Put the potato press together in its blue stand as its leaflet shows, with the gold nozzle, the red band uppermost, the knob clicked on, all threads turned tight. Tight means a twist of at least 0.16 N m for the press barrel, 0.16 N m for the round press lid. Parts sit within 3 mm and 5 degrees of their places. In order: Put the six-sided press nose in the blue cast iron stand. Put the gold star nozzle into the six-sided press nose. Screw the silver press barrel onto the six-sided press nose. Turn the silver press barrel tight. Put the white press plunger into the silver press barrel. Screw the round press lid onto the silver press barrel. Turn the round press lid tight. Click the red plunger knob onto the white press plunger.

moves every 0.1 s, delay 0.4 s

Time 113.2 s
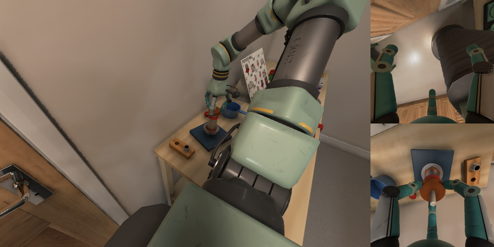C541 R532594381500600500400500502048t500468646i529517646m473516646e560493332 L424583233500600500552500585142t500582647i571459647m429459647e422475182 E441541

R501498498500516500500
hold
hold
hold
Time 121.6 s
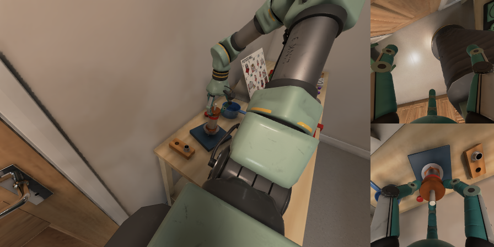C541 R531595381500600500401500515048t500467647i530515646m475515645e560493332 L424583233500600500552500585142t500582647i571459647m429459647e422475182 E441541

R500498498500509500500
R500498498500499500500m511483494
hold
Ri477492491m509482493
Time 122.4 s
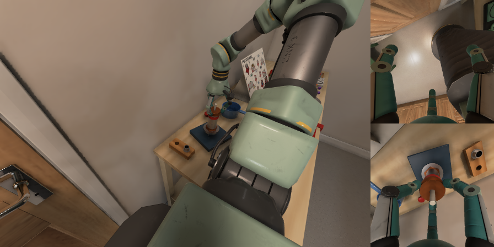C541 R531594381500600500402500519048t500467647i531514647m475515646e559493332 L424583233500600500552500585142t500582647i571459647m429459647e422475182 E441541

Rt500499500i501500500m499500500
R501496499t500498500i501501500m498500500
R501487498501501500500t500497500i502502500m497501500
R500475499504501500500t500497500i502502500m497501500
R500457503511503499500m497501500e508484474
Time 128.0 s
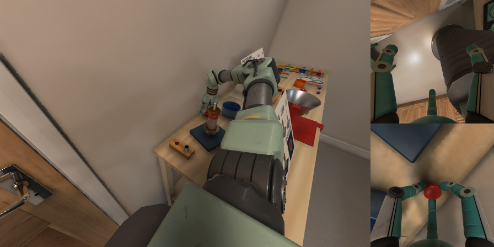C541 R533633424495600507427492568034t500476647i522513647m478513647e559546359 L424583232500600500552500585142t500582647i571459647m429459647e422475181 E441541

R500492498m531482479
R500482497m530482480
R502468496500499500500
R505456493499499499500
R512446485498497498500
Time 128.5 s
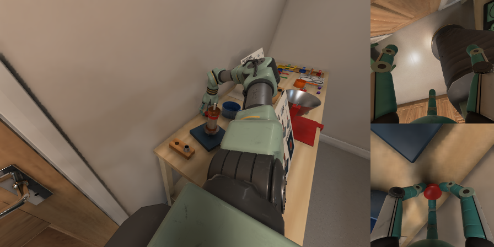C541 R533633424495600507427492568030t500478646i520512646m480512646e559546359 L424583232500600500552500585142t500582647i571459647m429459647e422475181 E441541

R521440474496496497500
R527436464495494496500
R530435457495494497500
R525436452496493498500
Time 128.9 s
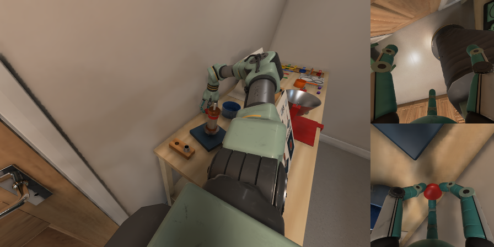C541 R533626424495600507427492567030t500478646i520512646m480512646e560541358 L424583232500600500552500585142t500582647i571459647m429459647e422475181 E441541

R518436448498492499500
R506438445499491500500e519449453
R494439443501491501500e517454451
R482446445502492502500
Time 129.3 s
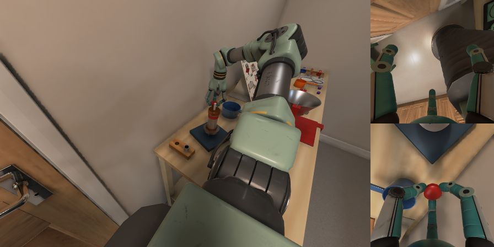C541 R540606415499600503423497564030t500478646i520512646m480512646e564523351 L425583232500600500552500585142t500582647i571459647m429459647e422475181 E441541

R474454449503494503500
R471468456503495503500
R472483465503496503500
R479499476
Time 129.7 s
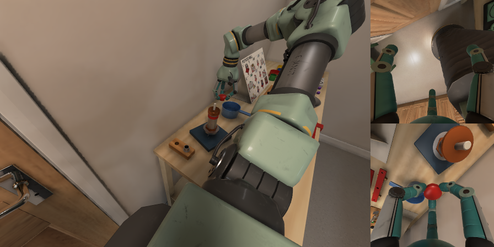C541 R543587398498600502417498556030t500478646i520512646m480512646e571505335 L424583233500600500552500585142t500582647i571459647m429459647e421475182 E441541

R488510486
R495513494500499501500
hold
R500503498500500501500
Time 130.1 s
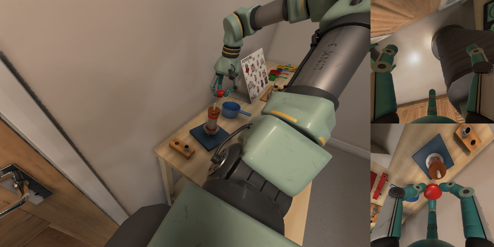C541 R535575384495600506414493551030t500478646i520512646m480512646e573496323 L424583233500600500552500585142t500582647i571459647m429459647e422475182 E441541

Ri471481480m530483480
hold
hold
R500499499
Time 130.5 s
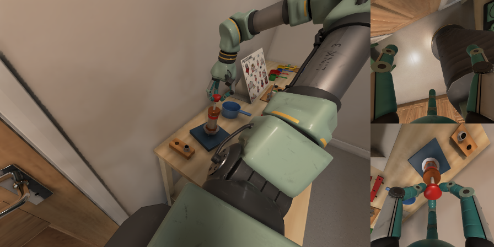C541 R532578381494600506414492550030t500478646i520512646m480512646e574496323 L424583233500600500552500585142t500582647i571459647m429459647e422475182 E441541

hold
R500500499
R500501499499500499500
R500503499499500498500
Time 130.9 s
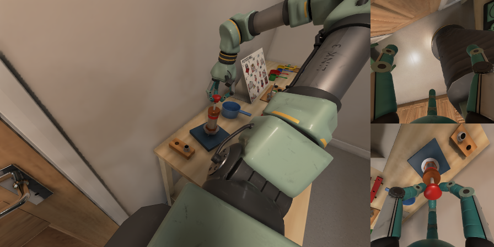C541 R532578381494600506414491550030t500478646i521512646m480512646e575496323 L424583233500600500552500585142t500582647i571459647m429459647e422475182 E441541

R499505499
R499505499499500498500
R500505499
R500505499
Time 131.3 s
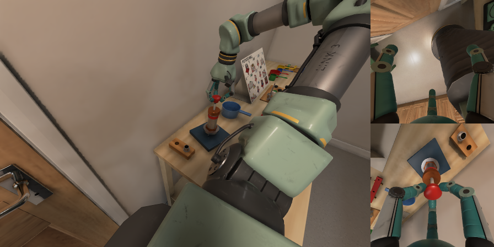C541 R532579381494600506414492550030t500478646i521512646m480512646e574496323 L424583233500600500552500585142t500582647i571459647m429459647e422475182 E441541

R501505499
R500505498
R501505498
R500504498
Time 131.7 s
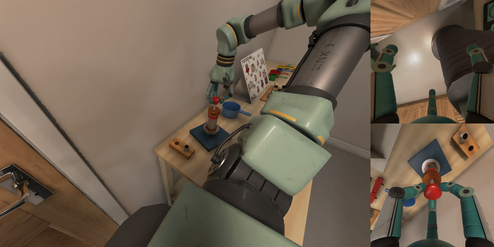C541 R532581381496600504414494550030t500478646i521512646m480512646e573497325 L424583233500600500552500585142t500582647i571459647m429459647e422475182 E441541

hold
hold
hold
hold
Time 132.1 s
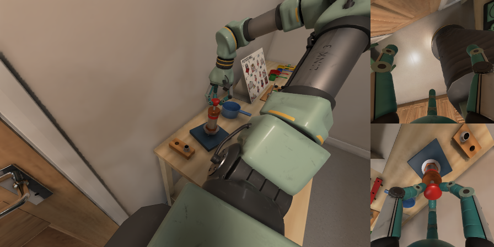C541 R532583381496600504414494550030t500478646i521512646m480512646e573497326 L424583233500600500552500585142t500582647i571459647m429459647e422475182 E441541

hold
R501499499
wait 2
R501500499
R501502499
R501504499
R500505499
R500507499
R500509499m529482481
R501511499
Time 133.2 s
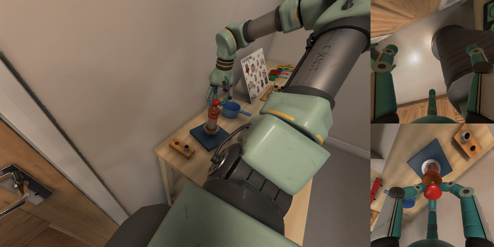C541 R532584381496600504414494550030t500478646i521512646m480512646e573498326 L424583233500600500552500585142t500582647i571459647m429459647e422475182 E441541

R501512499
R501512499
R501499499
hold
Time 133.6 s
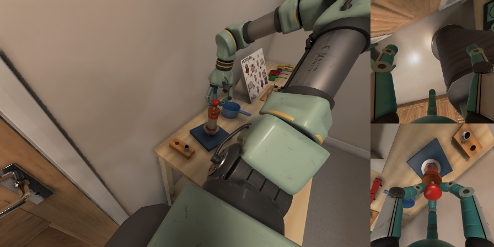C541 R532584382496600505414494550030t500478646i520512645m480512645e573498327 L424583233500600500552500585142t500582647i571459647m429459647e422475183 E441541

hold
Ri470482480m530482480
hold
hold
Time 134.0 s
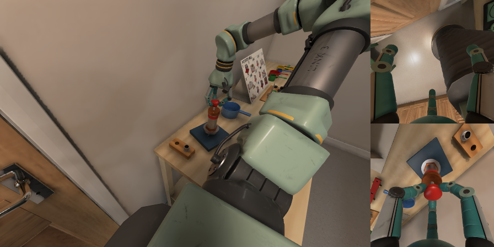C541 R532585382496600505414494550030t500479645i520512645m480512645e573498328 L424583233500600500552500585142t500582647i571459647m429459647e422475183 E441541

R500498498
hold
hold
hold
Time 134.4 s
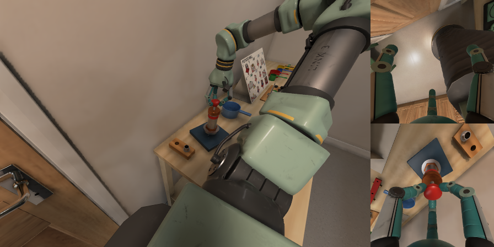C541 R532584381496600504414494550030t500478645i520512645m480512645e573498326 L424583233500600500552500585142t500582647i571459647m429459647e422475182 E441541

R501499498t500515493i481488490m519489490
R501500498t500503499i496498499m504498499
Rt500499500i501500500m499500500
R500499499t500498500i502501500m498501500
R500492499t500497500i502501500m498501500
